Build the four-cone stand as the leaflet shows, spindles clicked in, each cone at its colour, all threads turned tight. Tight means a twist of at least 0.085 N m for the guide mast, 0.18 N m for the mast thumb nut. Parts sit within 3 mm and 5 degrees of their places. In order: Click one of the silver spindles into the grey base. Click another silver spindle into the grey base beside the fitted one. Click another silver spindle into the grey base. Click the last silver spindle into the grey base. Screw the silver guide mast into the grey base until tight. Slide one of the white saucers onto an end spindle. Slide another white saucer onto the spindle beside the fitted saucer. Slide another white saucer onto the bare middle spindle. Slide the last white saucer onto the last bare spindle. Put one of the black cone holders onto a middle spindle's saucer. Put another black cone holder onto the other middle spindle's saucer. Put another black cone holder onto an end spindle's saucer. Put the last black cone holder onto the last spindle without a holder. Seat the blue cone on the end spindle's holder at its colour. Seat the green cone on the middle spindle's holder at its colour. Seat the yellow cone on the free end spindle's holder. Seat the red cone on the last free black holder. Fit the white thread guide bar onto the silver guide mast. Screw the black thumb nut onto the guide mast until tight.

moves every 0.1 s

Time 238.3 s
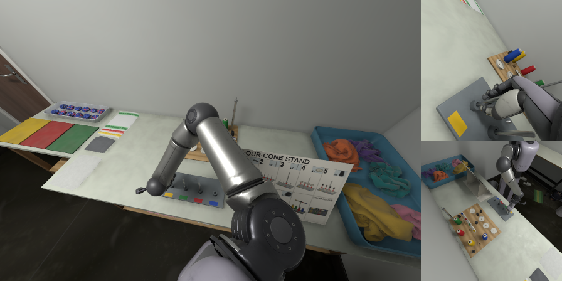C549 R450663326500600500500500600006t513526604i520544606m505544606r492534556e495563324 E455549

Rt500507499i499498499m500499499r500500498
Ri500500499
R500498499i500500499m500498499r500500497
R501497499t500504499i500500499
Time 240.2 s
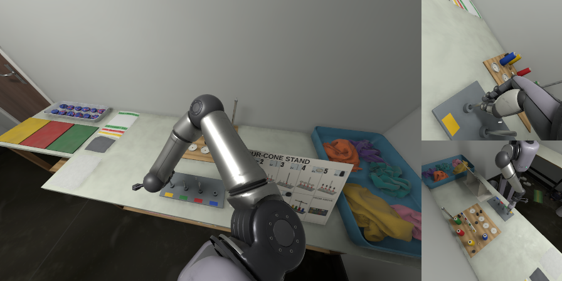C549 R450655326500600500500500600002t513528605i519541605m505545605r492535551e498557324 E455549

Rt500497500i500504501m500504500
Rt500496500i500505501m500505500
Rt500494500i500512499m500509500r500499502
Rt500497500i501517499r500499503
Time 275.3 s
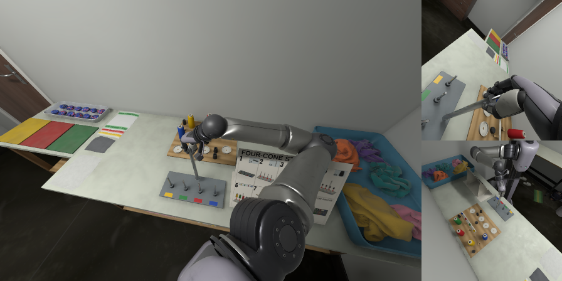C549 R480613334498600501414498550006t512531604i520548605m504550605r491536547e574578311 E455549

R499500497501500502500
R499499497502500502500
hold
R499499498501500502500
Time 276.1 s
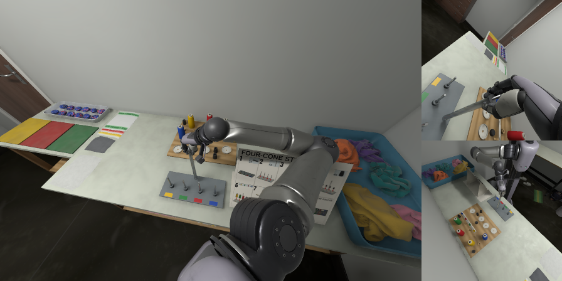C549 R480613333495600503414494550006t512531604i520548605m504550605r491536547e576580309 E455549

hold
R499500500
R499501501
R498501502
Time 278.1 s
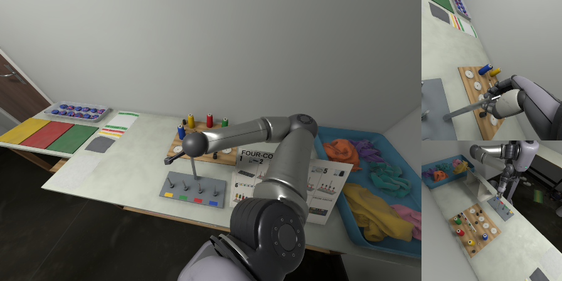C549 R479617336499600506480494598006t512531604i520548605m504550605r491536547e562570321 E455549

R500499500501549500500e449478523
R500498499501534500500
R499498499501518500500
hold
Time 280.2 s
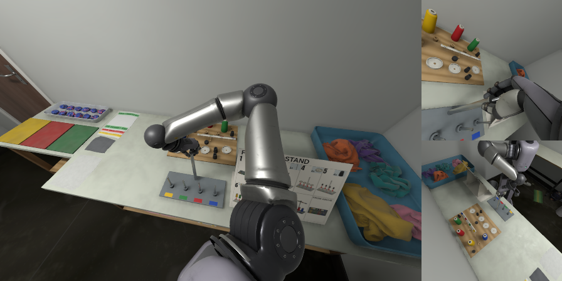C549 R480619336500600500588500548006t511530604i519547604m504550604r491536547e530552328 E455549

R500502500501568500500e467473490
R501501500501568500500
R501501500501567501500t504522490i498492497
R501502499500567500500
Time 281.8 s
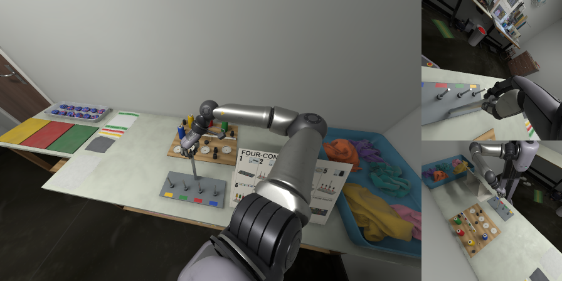C549 R481619335501600501411502454006t511530604i519547604m504550604r491536547e565567318 E455549

R496501498499543502500e524550482
R497501499500527501500e513527488
hold
hold
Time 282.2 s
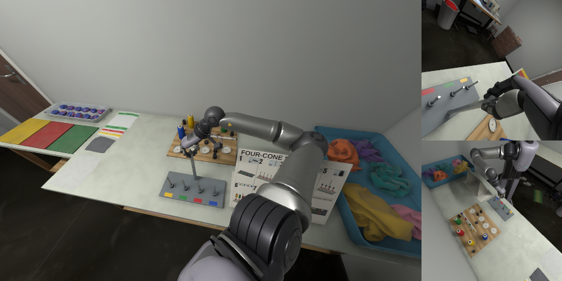C549 R480619335500600501401500483006t511529604i519546604m504549604r491536547e571580314 E455549

Ri499494497
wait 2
Rt502512496i499497499m500494497
Rt499500500i500500501m500499500
Rt500499500i500501500m500502500
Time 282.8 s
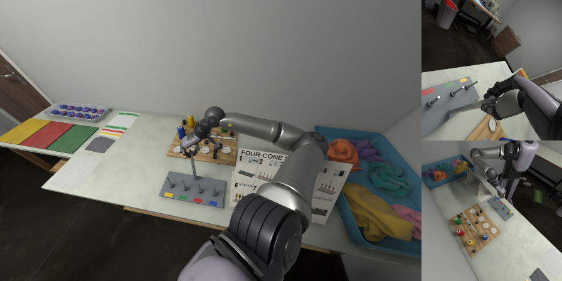C549 R480619334500600501401500483009t511527604i519547605m504549604r491536547e571580314 E455549

Rt500498500i500503500m500503500
Rt500498500i500504500m500504500
Rt501494500i500508501m500507501r500499502
R499500499t501494500i500508501m501506501r500498505
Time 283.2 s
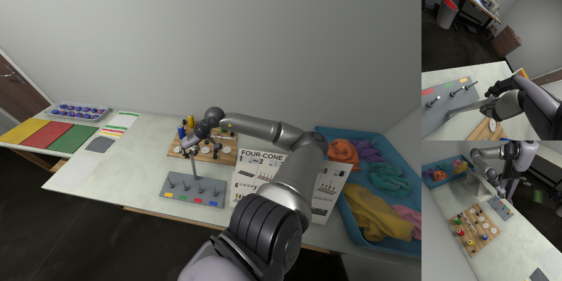C549 R480619334500600501401500483020t511522604i519553605m504555605r491536548e571580313 E455549

Ri501506501r501498506
Rt501499500r501499505
Ri501502500
R499499499500493500500t501499500i500503500m500502500r500500502
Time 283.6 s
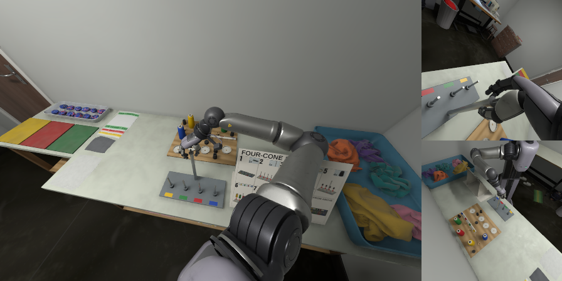C549 R480619334500600501401500483026t512520604i520558605m505558605r492534554e571580314 E455549

R499499499500481499500
R500499500500464499500
R500499501500448499500t500499500
R499498501499437500500
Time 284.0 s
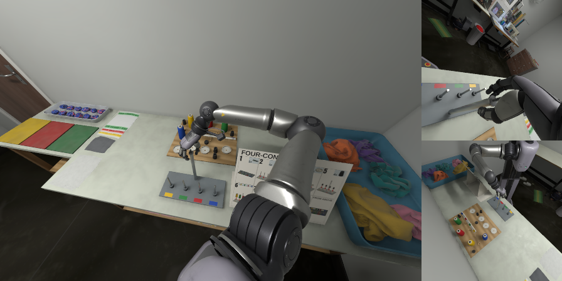C549 R481619335502600501419502442029t513519604i520560606m505560605r492534555e565569318 E455549

R498497500499431500500
R496497499499429501500
R497497499499428501500
R498497499499428501500
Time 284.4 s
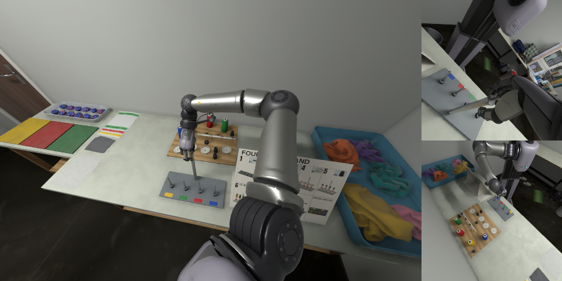C549 R480618335501600501490501400029t513519604i520560606m505560605r492534555e545555326 E455549

R499497499499429500500
R500497499499429500500
R500497499500429499500
R500497499500429500500
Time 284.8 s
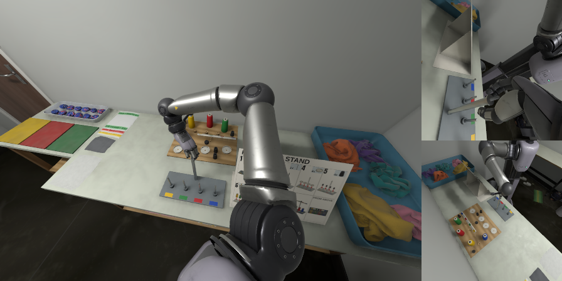C549 R480618335500600501569500427029t513519604i520560606m505560605r492534555e529551327 E455549

R499498499500429500500e479481493
R499498499500429499500e484474489
R500497499500429499500
R500497499500429499500
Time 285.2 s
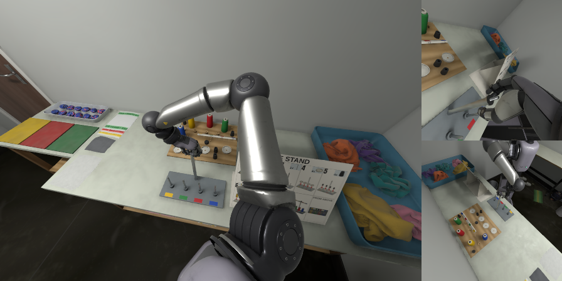C549 R480617335500600501600500505029t513519604i520560606m505560605r492534555e523544325 E455549

R500497500499429499500
R500497500500429499500
R499497499500429500500
R499497498500428500500
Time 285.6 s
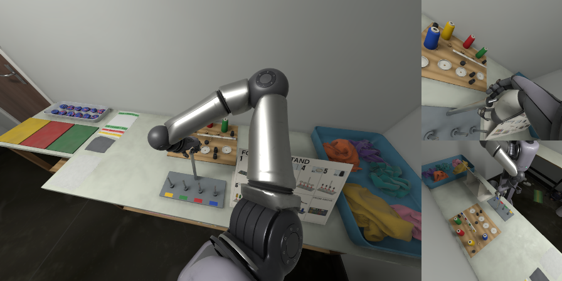C549 R480617336500600500562500578029t513519604i520560606m505560605r492534555e531541323 E455549

R499497498500428500500e563521495
R499497498500429499500
R499497498500431500500
R498498498501433500500e572585484
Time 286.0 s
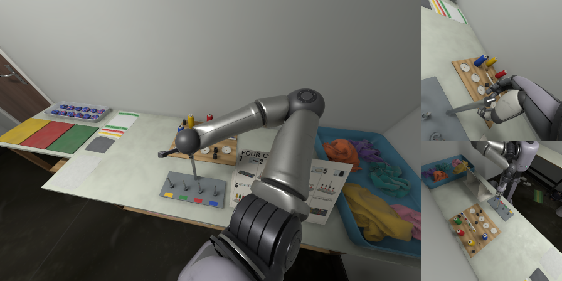C549 R480616335500600499483501598029t513519604i520560606m505560605r492534555e555551320 E455549

R496498497501436500500
R497498498501440500500e540592477
R498499499501448500500e523561479
R500499501501458500500
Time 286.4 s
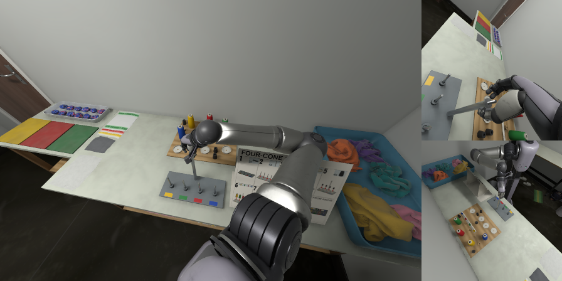C549 R479615335500600500424501565029t513519604i520560606m505560605r492534555e571580314 E455549

R501499501501473500500
R500499500
hold
hold
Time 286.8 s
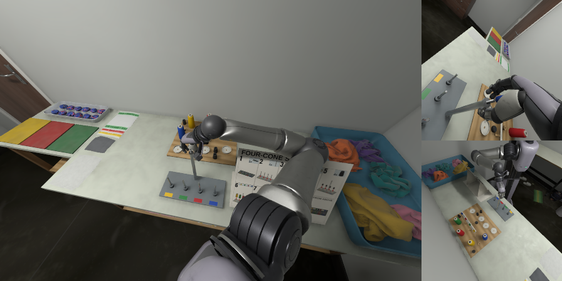C549 R480615335500600500414500551029t513519604i520560606m505560605r492534555e573584311 E455549

hold
Rt500504500i500495500m500497500
Rt500505500i500494500m500496500
Ri500494499m500496500
Rt500504500i500494499m500496500
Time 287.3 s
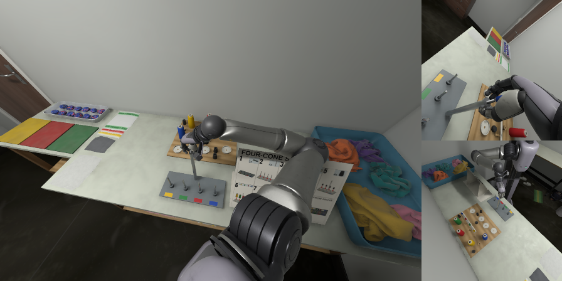C549 R480615335500600500414500551020t513522604i520554605m505556605r492534555e573584311 E455549

Rt500499500i500496500m500496500
Rt499500500i500501500m501500500
Rt501509498i499498499m500497499r500500499
Rt502524492i498490497m500490496r500500498
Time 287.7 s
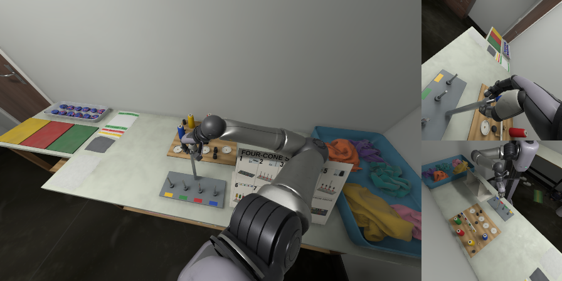C549 R480615335500600500414500551015t513524604i519551604m505552604r492534555e573584311 E455549

Rt504535484i498484494m499484493r500500497
Rt504535482i498484493m499485492
R498499500500502500500m499484492r500500498
R499499501500513500500t503531485i497487495m499485493r500500498
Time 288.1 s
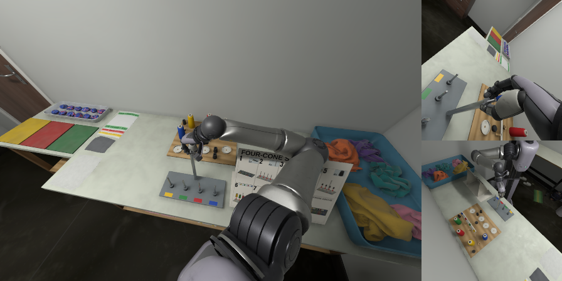C549 R480615335500600500415500552011t514526604i520548604m507552604r492534552e572584312 E455549

R499499501500527500500t502527488i498490496m498487494r500500498
R499500501500545500500t502523491i498492497m497489496r500500498
R499500501500558500500t501518494i499494498m499492497r500500498
R500500502501567500500t500514495i498496498m500493497r500501498
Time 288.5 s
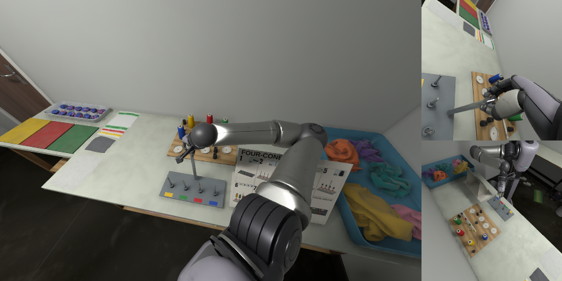C549 R480615335501600499454501589012t513526604i520549605m505552605r492534549e568574316 E455549

R501500502501571500500t500511497i499497499m500494498r500501498
R501500502501572500500t500510497m500495498
R501500501501572500500t500512496m500494497r500501499
R501500500501572500500t500515495i499495498m500493497
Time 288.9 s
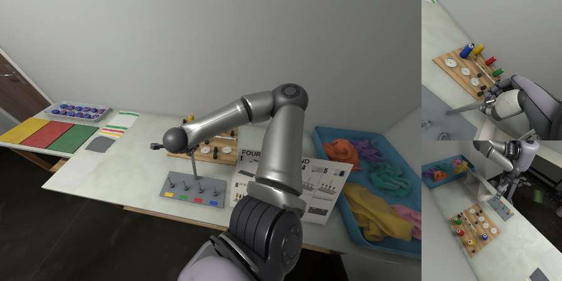C549 R481615336500600499536500593013t513525604i520549605m505551604r492536547e547550324 E455549

R501500499501572500500t500518494i499494498m500493497e441478504
R501500499501572500500t501521492i499493497m499491496e448480499
R501500498500572500500t502522492
R501499498500572500500e470495499
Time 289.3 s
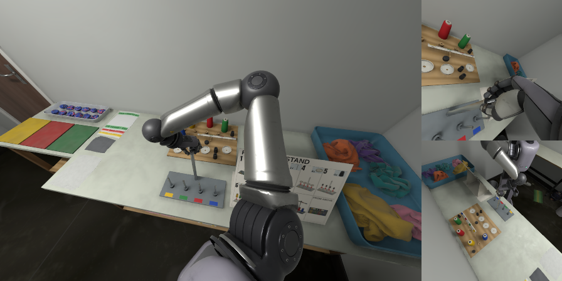C549 R481616336500600500594500534011t513526604i520548604m504552604r492536547e528543324 E455549

R501499498500572500500t502522492i498493498m500490496
R500499498500572500500
R500499497500572500500t502520493
R500500497500571500500t501518493i498493497m500490496
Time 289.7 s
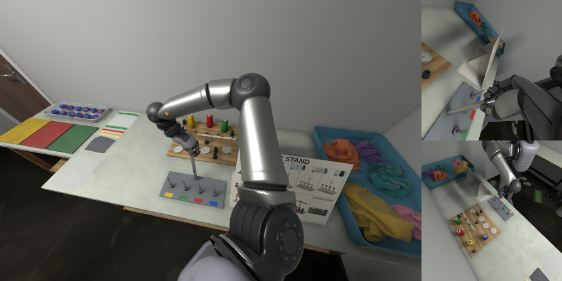C549 R481615335500600500587500450012t513527604i520549605m505552605r492536547e523544325 E455549

R499500497500571500500t501516495i498494498m500492497e524513505
R499500497501571500500t500514495i499495498m500493497
R498499498500572500500t500513496
R498499498500572501500t500512496
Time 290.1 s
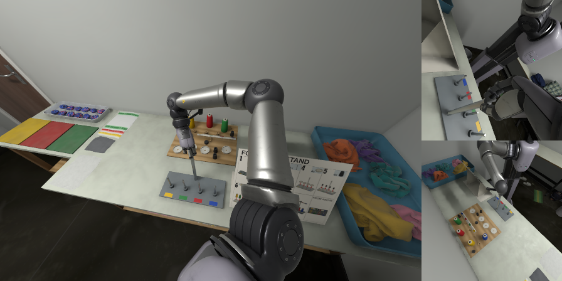C549 R481616335501600500519500402012t513526604i520550605m505552605r492536547e532548326 E455549

R498500498500571501500t500513496
R498500499500571501500t500514495i498493497m500492496
R498500499500571500500t501516494m500491496e565530483
R497500499500570500500t501517494i498492497e565553481
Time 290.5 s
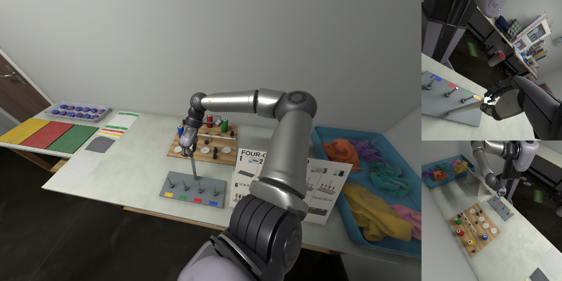C549 R481616335501600501438501421012t513527604i519550604m505553605r492536547e553554323 E455549

R496500499500568501500t501520493i498490497m500488495
R496499500500559501500t502522491i498489496
R496499501500547501500e526557483
R497499501500529501500t501520492i499491496e513531489
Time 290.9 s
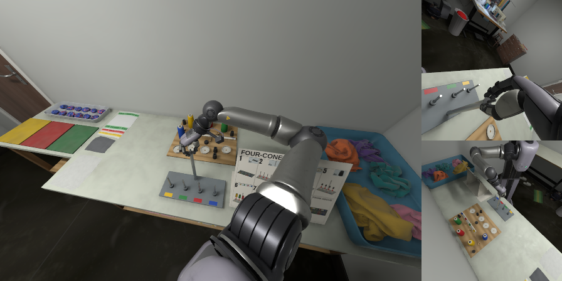C549 R480615335500600500403500476012t513526604i519549605m505552605r492536547e568576316 E455549

Rt501519493i499492497m500490496
Rt500518493
Rt500517494i499494498m499492496
Rt500516495m499492497
Rt500515495i499495498m499493497
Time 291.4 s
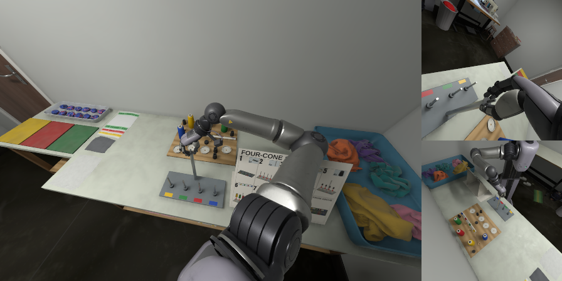C549 R480615335499600500401499484013t513525604i520549605m505552605r492536547e571580314 E455549

Rt500508498i499497499m500496499
Rt500501500i499500500m501500500
Rt500499500i500501500m501502500
Rt500498500i500503500m500503500
Rt500497500i500504500m500504500
R499500500t499496499i500506500m500504500r500499502
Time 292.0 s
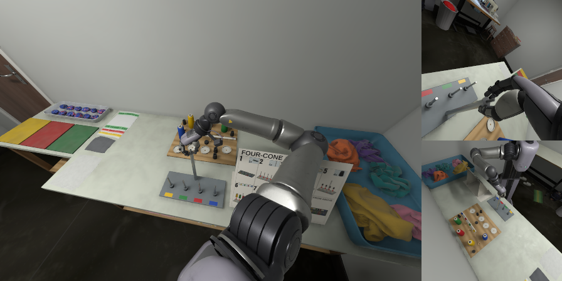C549 R480615335500600500401500483019t514522605i520553605m506555605r492536547e571579314 E455549

Ri500505500m500503500r500499504
Rt499499500i500504500r500498505
Rr500499505
Rm500501500r500499504
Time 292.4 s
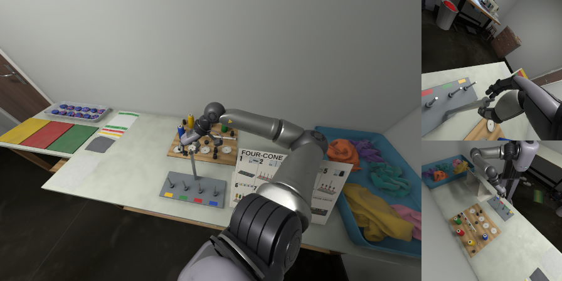C549 R480615335500600500401500483026t513520604i520558605m506558605r492534552e571579314 E455549

R500500499500493500500t500499500i500502500m500502500r500500503
R500500499500481499500
R500500499500464499500
R499500499500448499500
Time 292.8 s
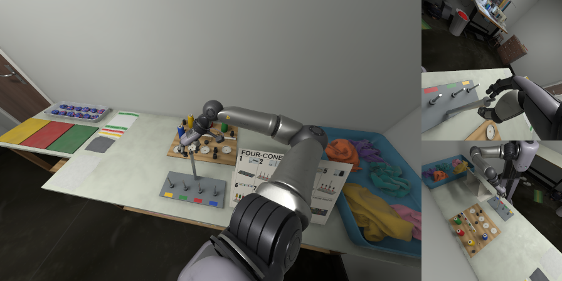C549 R480616335501600500407501464028t513519604i520560605m506560605r492534555e568573316 E455549

R499499500500437500500e454449524
R498499500500432501500
R498499499499429501500
R498499498499428501500
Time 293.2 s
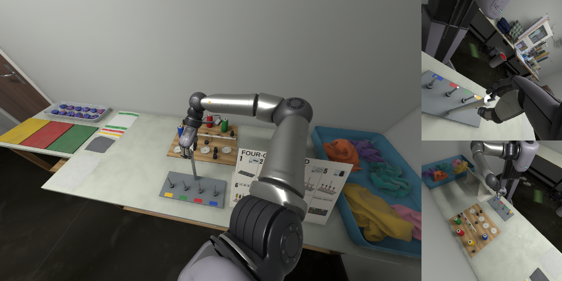C549 R481616335501600501459501409029t513519604i520560605m506560605r492534555e551557324 E455549

R499499498499428501500
R499499498499428500500
R499499499500429500500
R500499499500429500500
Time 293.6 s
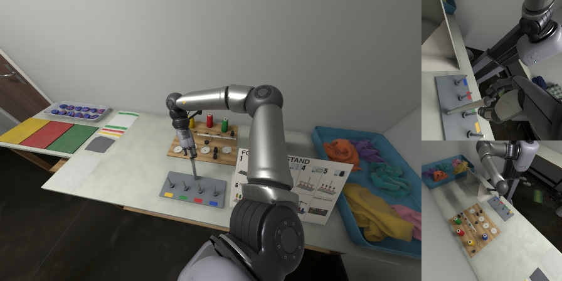C549 R481616335500600500543500410029t513519604i520560605m506560605r492534555e533552327 E455549

R500499500500429500500e471483496
R500499499500429500500e476475491
R500498499500429499500
R500498499500429499500e499487494
